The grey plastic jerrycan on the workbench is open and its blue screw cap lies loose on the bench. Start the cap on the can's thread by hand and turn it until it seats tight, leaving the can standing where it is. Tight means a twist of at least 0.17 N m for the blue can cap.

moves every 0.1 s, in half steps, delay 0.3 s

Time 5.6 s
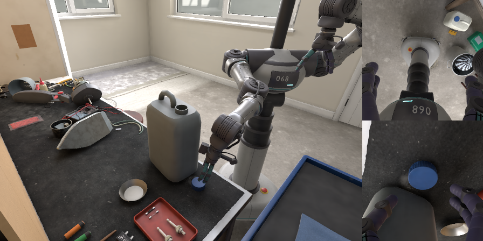C532 R519617364473596505479500402052t500469596i508532597m492532597e560571409 L602546404500600500400500498083t500550596i508451597m492451597e651518426

R493526502i500501500m500501500
R496516501
hold
hold
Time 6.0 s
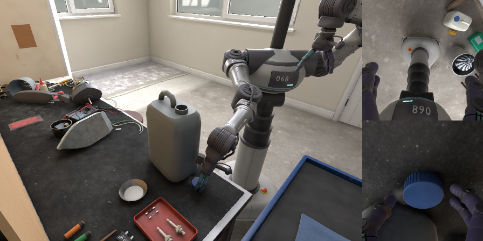C532 R518625364473596505479500402055t500467596i508533597m492533597e556575410 L602546404500600500400500498083t500550596i508451597m492451597e651518426

Rt500502500i500499500m500499500
Rt500505500i500495500m500495500
hold
Ri500495500m500495500
Ri500495500m500495500
Rt500501500i500495500m500495500
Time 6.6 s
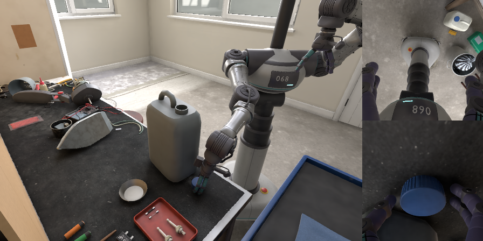C532 R517628364473596505479500402053t500468596i508532597m492532597e555576410 L602546404500600500400500498083t500550596i508451597m492451597e651518426

Rt500502500i500495500m500495500
Rt500503500i500495500m500495500
Rt500504500i500495500m500495500
Rt500500499i500498500m500500499
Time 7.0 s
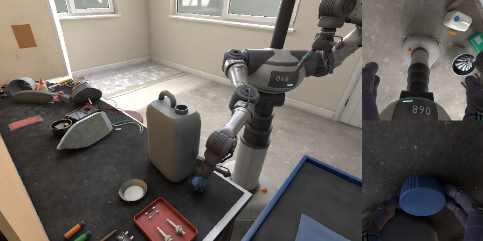C532 R517628364473596505479500402043t500471596i508526597m492526597e555576410 L602546404500600500400500498083t500550596i508451597m492451597e651518426

Rt500505499i500497499m500497499
Rt500511498i500493498m500493498
Rt500516498i500490498m500489499
Rm500490498
Rt500515497i500489498m500488498
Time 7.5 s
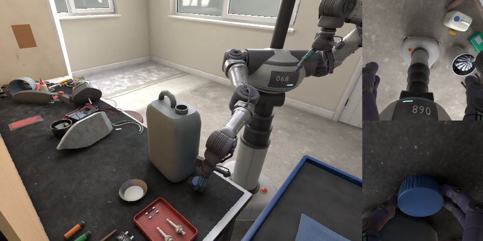C532 R517628364473596505479500402041t500471596i508523597m492524596e555576410 L602546404500600500400500498083t500550596i508451597m492451597e651518426

Ri500488498
hold
hold
R500490500e498492499 L502492501e500492500
R500476500e498478499 L502476501e500478500
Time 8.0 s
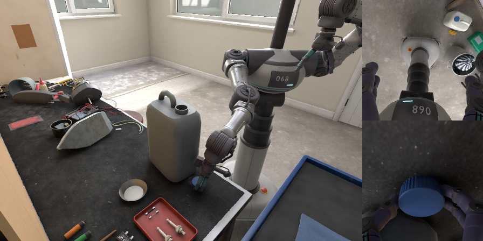C532 R517628364473596505479500402038t500473596i508523597m492523597e555576410 L602546404500600500400500498083t500550596i508451597m492451597e651518426

R499460502e500462500 L500460500e499462502
R499450502e503454499 L499450502e497454501
R502444501e504450499 L499444502e497452503
R502450501e503454499 L500450500e497454501
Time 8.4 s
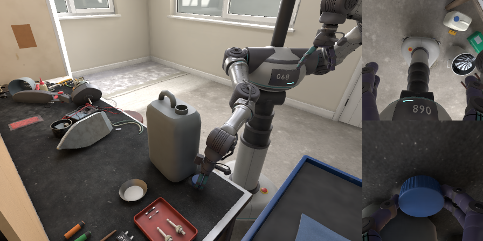C532 R517625364473596505479500402038t500473596i508523597m492523597e555574410 L602543404500600500400500498083t500550596i508451597m492451597e651516426

R499456502e500456500 L500456500e500456500
R499460502e498458499 L500460500e502458501
R500466500e494462500 L500468500e503460497
R502482501e493476502 L500482500e503476497
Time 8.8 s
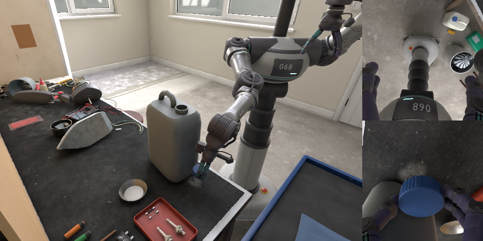C532 R517613364473596505479499402038t500473596i508523597m492523597e555564410 L602532404500600500400500498083t500550596i508451597m492451597e650505427

Le503492499
R500500500
hold
hold
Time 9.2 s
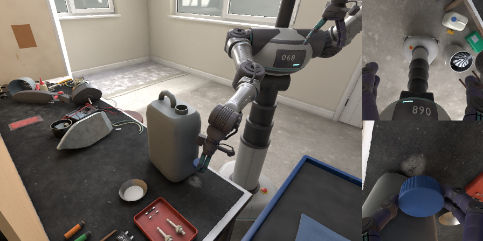C532 R517608364473596505479500402038t500473596i508523597m492523597e555556410 L602526404500600500400500498083t500550596i508451597m492451597e651498426

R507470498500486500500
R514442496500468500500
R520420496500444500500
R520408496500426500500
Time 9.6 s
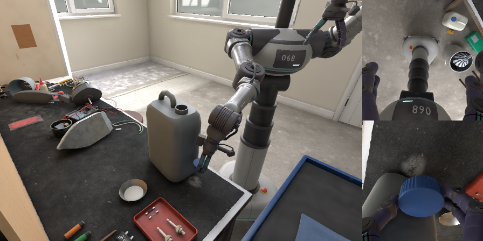C532 R517608364473596505480500402038t500473596i508523597m492523597e555556410 L602526404500600500400500498083t500550596i508451597m492451597e651498426

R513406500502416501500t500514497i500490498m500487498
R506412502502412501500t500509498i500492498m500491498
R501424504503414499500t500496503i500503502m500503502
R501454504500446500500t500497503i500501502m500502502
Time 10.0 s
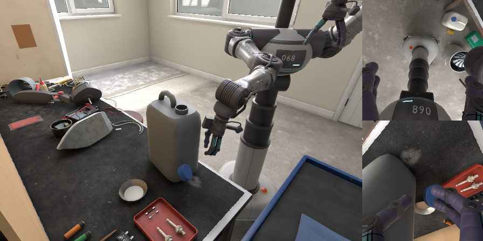C532 R521590363474596493525499403017t500486593i508513595m492514595e566549409 L602526404500600500400500498083t500550596i508451597m492451597e651498426

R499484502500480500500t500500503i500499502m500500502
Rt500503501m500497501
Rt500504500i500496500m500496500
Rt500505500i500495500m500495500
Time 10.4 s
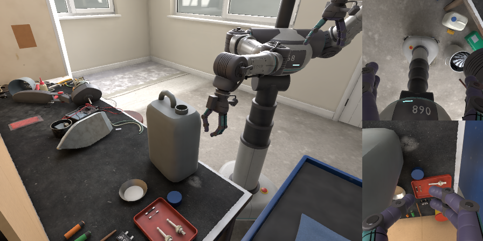C532 R521577363480596481567499426015t500486595i508512596m492512596e570541409 L602526404500600500400500498083t500550596i508451597m492451597e651498426

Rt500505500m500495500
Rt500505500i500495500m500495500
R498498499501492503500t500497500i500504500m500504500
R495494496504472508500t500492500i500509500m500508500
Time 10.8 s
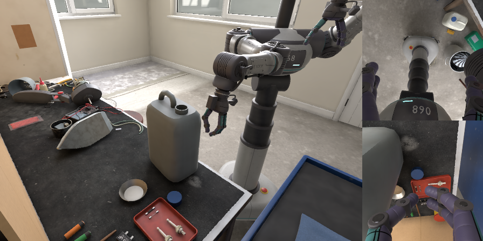C532 R521577363480596482567500426005t500491596i508507597m492508597e570541409 L602526404500600500400500498083t500550596i508451597m492451597e651498426

R488492492509450516500t500488500i500513500m500512500
R483490488514432522500t500488500i500513500m500513500
R482488485516420527500t500488500i500513500m500513500
R482488483518414527500t500488500i500512500m500513500
